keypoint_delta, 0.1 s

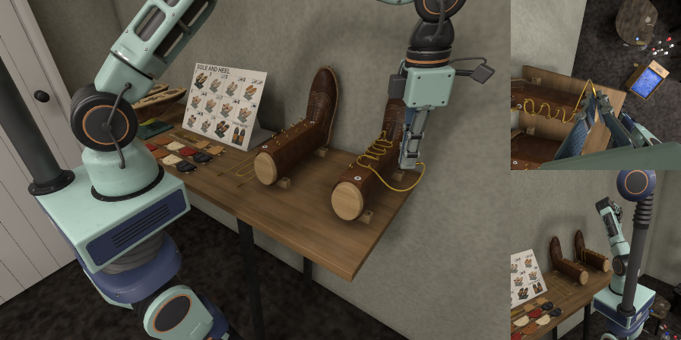R 281 312 493, 3 100 -1, -19 -1 -98, 6. Base. Camera 534, -4 54 84, 100 8 0

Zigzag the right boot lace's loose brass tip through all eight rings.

R489517522500500494488500511 B500500500
